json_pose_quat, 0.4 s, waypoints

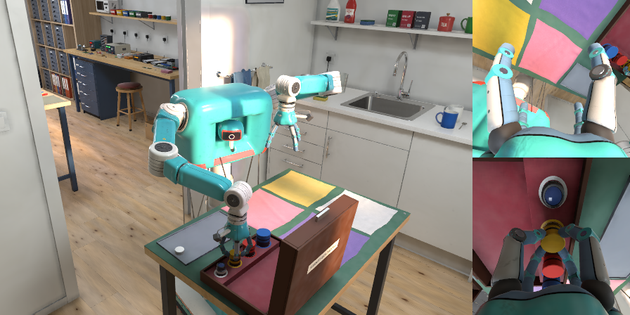R 574 -322 71, -1 -1 -100, -84 54 1, 30, tips 0 -20 122, 23 0 122, 0 24 122, -21 0 122. L 390 26 319, 0 0 -100, 100 -9 0, 126, tips 0 73 123, 73 0 123, 0 -73 123, -73 0 123. Base. Camera 1367 -912 847, -74 54 -41, 58 81 2
{"right": {"position": [0.574, -0.322, 0.071], "rotation": [0.007, 0.481, -0.877, -0.001], "gripper": 0.030, "thumb": [0.000, -0.020, 0.122], "index": [0.023, 0.000, 0.122], "middle": [0.000, 0.024, 0.122], "ring": [-0.021, 0.000, 0.122]}, "left": {"position": [0.390, 0.026, 0.319], "rotation": [0.000, -0.737, -0.676, 0.002], "gripper": 0.126, "thumb": [0.000, 0.073, 0.123], "index": [0.073, 0.000, 0.123], "middle": [0.000, -0.073, 0.123], "ring": [-0.073, 0.000, 0.123]}, "base": [0.000, 0.000, 0.000]}

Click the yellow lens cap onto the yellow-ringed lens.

{"right": {"position": [0.575, -0.322, 0.065], "gripper": 0.015, "thumb": [0.000, 0.004, 0.108], "index": [-0.011, 0.002, 0.100], "middle": [0.002, -0.011, 0.099], "ring": [0.011, 0.002, 0.101]}, "base": [0.000, 0.000, 0.001]}
